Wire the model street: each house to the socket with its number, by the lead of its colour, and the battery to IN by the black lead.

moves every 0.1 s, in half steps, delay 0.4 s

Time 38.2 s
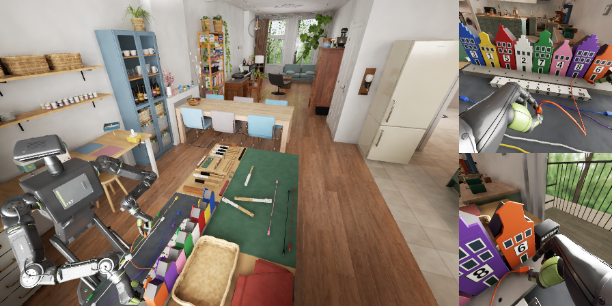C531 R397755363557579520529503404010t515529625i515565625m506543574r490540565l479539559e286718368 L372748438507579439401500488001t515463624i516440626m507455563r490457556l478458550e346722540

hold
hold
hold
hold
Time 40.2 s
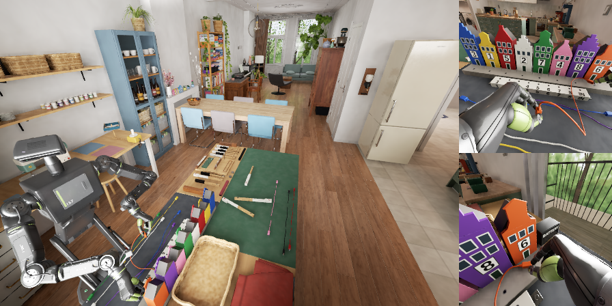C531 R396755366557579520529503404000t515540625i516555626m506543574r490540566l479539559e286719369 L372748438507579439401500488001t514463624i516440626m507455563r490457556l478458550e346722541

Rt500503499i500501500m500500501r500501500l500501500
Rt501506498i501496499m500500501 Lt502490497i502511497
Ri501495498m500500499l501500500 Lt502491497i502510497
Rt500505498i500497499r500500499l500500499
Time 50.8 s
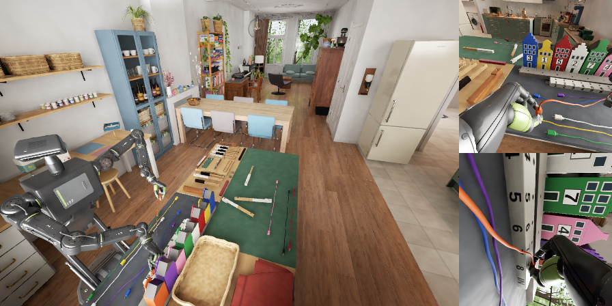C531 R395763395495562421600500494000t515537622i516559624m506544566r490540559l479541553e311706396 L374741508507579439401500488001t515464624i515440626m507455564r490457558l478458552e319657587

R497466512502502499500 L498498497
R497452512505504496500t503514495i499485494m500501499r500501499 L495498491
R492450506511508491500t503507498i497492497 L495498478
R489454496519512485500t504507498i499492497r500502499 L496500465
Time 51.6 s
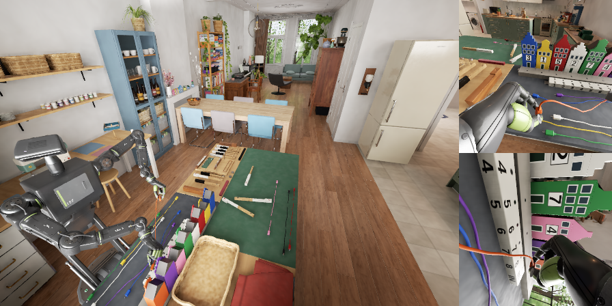C531 R394754397495565424599497490001t514536623i516558624m506545562r490542556l478542551e312703393 L374741506507579439401500488001t515464624i515440626m507455564r490457558l478458552e320658587

R476494463536528469500 L494502431
R476494463536528469500 L494504431
R475494461536528469500t500510497i501492498 L495502430
R475494461536528469500 L495502430
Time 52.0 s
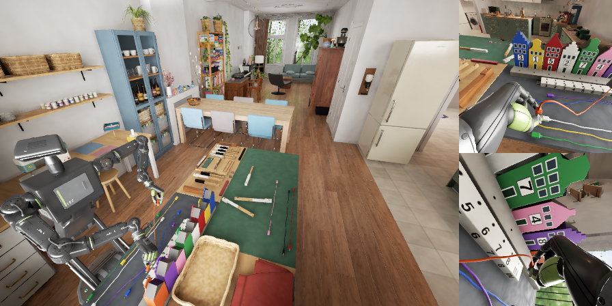C531 R391750393497581442595483472002t516535623i516558624m506545562r490543556l478542551e307702382 L374742494507579439401499488001t515464624i515440626m507455564r490457558l478458552e326672586

R475494461536526469500 L495504430
R475496461538526470500i501490497e450520466 L494504431
R473496463538528470500e450518468 L494502431
R474496464538528467500e448522473 L497504431
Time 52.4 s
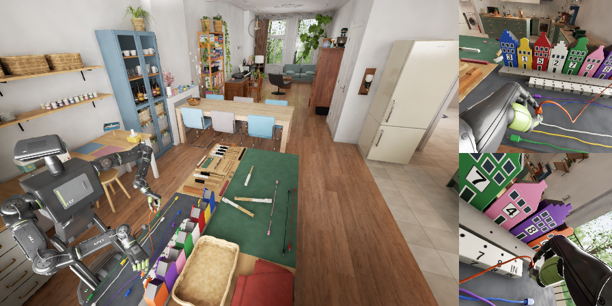C531 R387749386508594467581475447002t516535623i516559624m506545562r490543556l478542551e298707372 L373744479507579439401500488001t515464624i515440626m507455564r490457558l478458552e333691579

R474498464536528469500 L495504433
R476498463536528469500 L495504433e523544429
R480498465535526470500 L493504434e521536430
R490500467532524472500 L494502438
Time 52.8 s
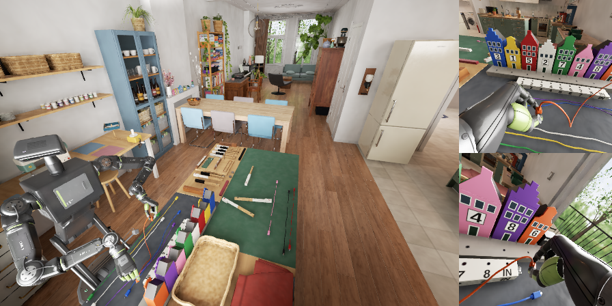C531 R383749378525596491562477425001t515536623i516559625m506545562r490543556l478542551e287712365 L373745464507579439401499488001t515464624i515440626m507455564r490457558l478458552e339708566

R512500470527520479500 L497502451
R539500475520514484500 L498500466
R560504483513508490500 L498500481
R568510487t501511497i502488496 L498500494
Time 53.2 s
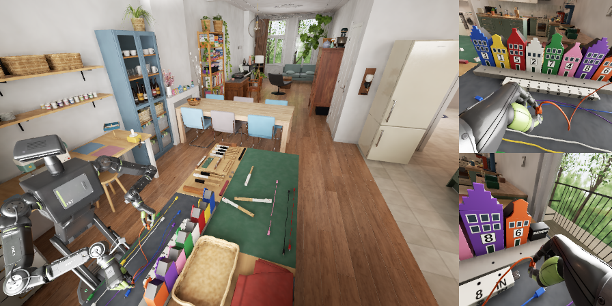C531 R379748371546588510540489409001t515536623i516559625m506545562r490543556l478542551e276717360 L372746449507579439401500488001t515464624i515440626m507455564r490457558l478458552e343718551

R559516491t502514496i503485495m500500501e551488526
R542520495499500498500t502516494i503483493e537490521 L498498501
R520518497t502519493i503481492
R506514498t502522491i503479490
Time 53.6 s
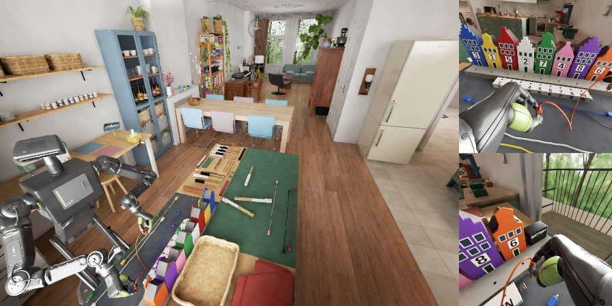C531 R387749366558579518529500404001t515536623i516559625m507545562r490543556l478542551e277719363 L372747440507579439401500488001t515464624i515440626m507455564r490457558l478458552e345722542

Rt502520492i503481492
Rt502511496i498489495m500500499
R498498501t507508498i496491497
hold
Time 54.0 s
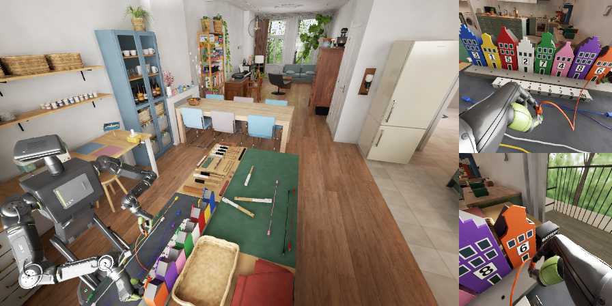C531 R397753364559579518529500404001t515536624i516558625m507545563r490543556l478542551e285718368 L372747440507579439401500488001t515464624i515440626m507455564r490457558l478458552e345722542

Ri501491497
Rt501511497m500500501
hold
hold
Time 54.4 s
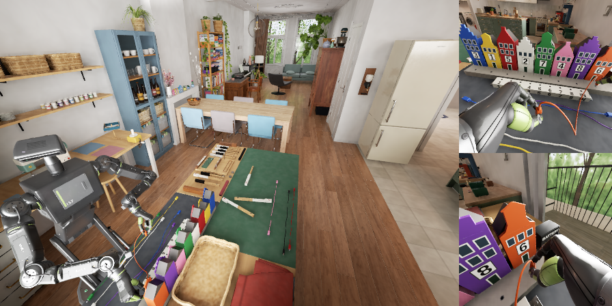C531 R397754364559579518529500404001t514535624i516558625m507545562r490543556l478542551e285718368 L372747440507579439401500488001t515464624i515440626m507455564r490457558l478458552e345722542

hold
hold
L498498501
hold
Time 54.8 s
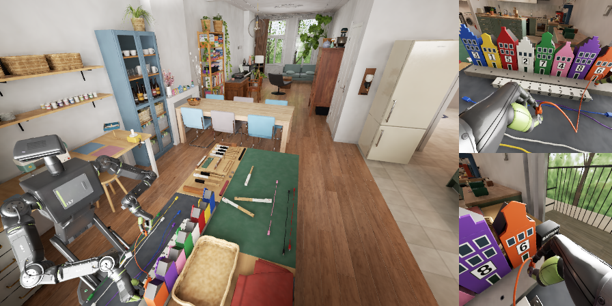C531 R397754364559579518529500404001t516535624i516559625m507545563r490543556l478542551e285718368 L372747440507579439401500488001t515464624i515440626m507455564r490457558l478458552e345722542

hold
R497496500497500500500t501510496i502489496 Lt501494498m500500501l500501501
R496496498494500499500
R494498499494500499500
R494498499494500499500
Lt501492498i501509497l501500499
R497498500 Lm500500499r500500499
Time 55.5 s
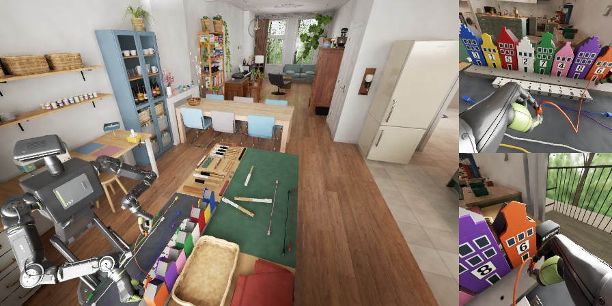C531 R397754364559579517529499404001t516536624i516559625m507545563r490543556l478542551e285718368 L372747440507579439401500488001t515464624i515440626m507455565r490457558l478459553e345722542

Ll500499499
Lt502491497l500499499
hold
hold
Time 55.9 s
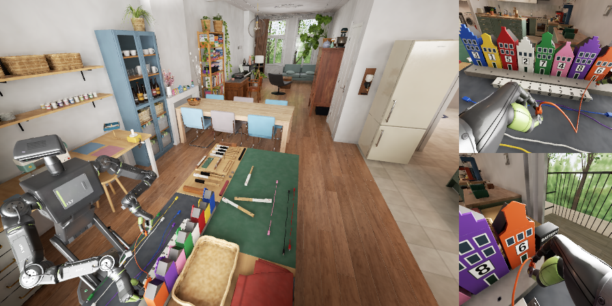C531 R396754364559579514529496404001t516535624i516558625m507545563r490543556l478542551e285719368 L372747440507579439401500488001t515464624i516440626m507455565r490457558l478459553e345722542

Lm500500499r500500499
R498498501497500500500 Lt501490497i502510497
Lm500500499r500499499
R498500501497500500500
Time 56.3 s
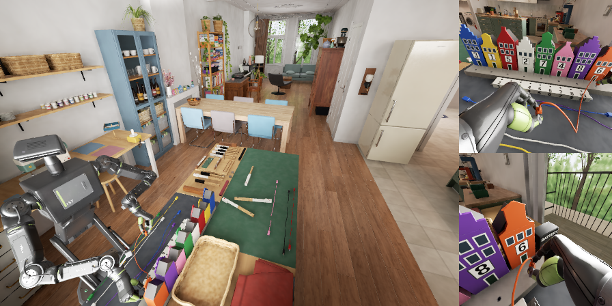C531 R396754364559579514529496404001t516535624i516558625m507545563r490543556l478542551e285719368 L372747440507579439401500488001t515464624i516441626m507455564r490457557l478458552e345722542

R500502500
R498506501
R498506501
R496508501
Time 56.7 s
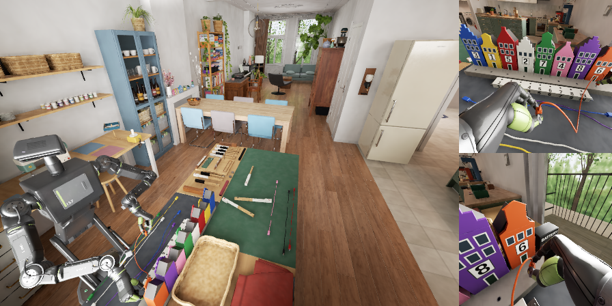C531 R396754364559579513529494404001t516535624i516558625m507545563r490543556l478542551e285719368 L372747440507579439401500488001t515464624i516441626m507455563r490457556l478458551e345722542

R496512501
R496518501t500513496i502487496
R496522501t500516494i502485494
R494520499t500519493i503482493
